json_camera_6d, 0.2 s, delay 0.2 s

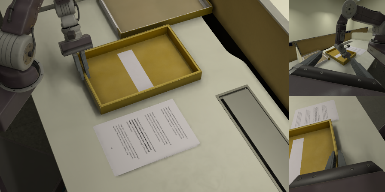R -219 -74 1770, 23 92 32, -91 32 -26, 10. L -509 -414 1699, 94 34 0, -33 89 -31, 110. Camera 1379, 1 -62 -79
{"right": {"position": [-0.219, -0.074, 1.770], "rotation": [0.346, 0.231, -0.909, -0.909, 0.324, -0.263], "gripper": 0.010}, "left": {"position": [-0.509, -0.414, 1.699], "rotation": [0.102, -0.289, -0.952, -0.329, 0.893, -0.307], "gripper": 0.110}}

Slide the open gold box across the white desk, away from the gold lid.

{"right": {"position": [-0.305, -0.052, 1.750], "rotation": [0.337, 0.233, -0.912, -0.914, 0.314, -0.258], "gripper": 0.008}, "left": {"position": [-0.510, -0.414, 1.699], "rotation": [0.102, -0.288, -0.952, -0.328, 0.894, -0.306], "gripper": 0.110}}
